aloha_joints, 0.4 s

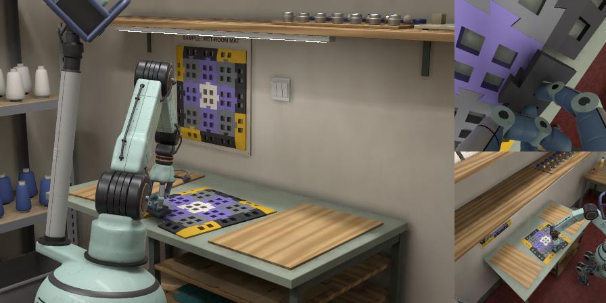R joints -36 29 98 1 52 -137, 349 307 46, -18 2 -98, -98 13 18, 23, tips 0 29 103, 14 6 147, -13 6 147. Torso joints 195. Base. Camera -1078 -1336 749, 71 66 -23, 68 -73 0
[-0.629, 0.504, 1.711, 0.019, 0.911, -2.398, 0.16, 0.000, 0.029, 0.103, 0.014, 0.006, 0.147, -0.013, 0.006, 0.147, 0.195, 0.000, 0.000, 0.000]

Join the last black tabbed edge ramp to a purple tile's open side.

[-0.617, 0.501, 1.747, 0.062, 0.889, -2.465, 0.06, 0.000, 0.028, 0.102, 0.001, 0.005, 0.141, 0.000, 0.005, 0.142, 0.195, 0.000, 0.000, 0.000]
